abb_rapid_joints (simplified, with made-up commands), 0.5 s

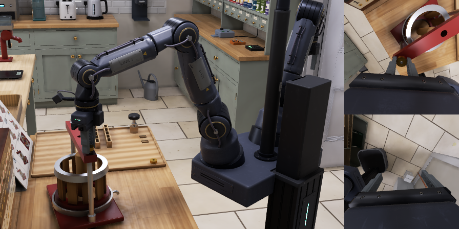R joints 51 -5 -13 90 -10 76 -63, 182 -567 1166, 0 0 -100, 0 -100 0, 110. L joints 47 7 -30 80 -1 74 -46, 159 638 1135, 0 0 -100, 52 -85 0, 27. Torso joints 589. Base. Camera -883 1291 1704, 68 -64 -36, -68 -73 3
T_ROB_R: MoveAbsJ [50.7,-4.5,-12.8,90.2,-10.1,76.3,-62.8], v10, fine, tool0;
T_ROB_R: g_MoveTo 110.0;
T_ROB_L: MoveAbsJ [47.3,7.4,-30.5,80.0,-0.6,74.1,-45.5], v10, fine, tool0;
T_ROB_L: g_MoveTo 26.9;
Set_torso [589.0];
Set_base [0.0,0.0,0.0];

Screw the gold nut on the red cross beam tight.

T_ROB_L: MoveAbsJ [50.7,7.0,-26.5,80.2,-1.5,73.7,-98.5], v40, fine, tool0;
T_ROB_L: g_MoveTo 0.0;
